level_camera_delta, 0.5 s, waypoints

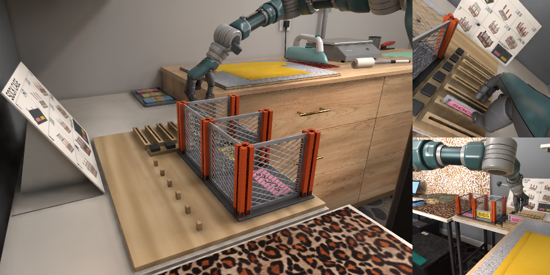R -20 277 994, 1 100 1, -93 1 -38, 25, tips 15 27 124, 24 66 126, 7 67 126, -10 40 66, -22 39 59. Base. Camera 401, 0 39 92, 100 1 0

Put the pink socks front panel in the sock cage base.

R500515500500500501499t500500500i500500500m500500499r500500500l500500500
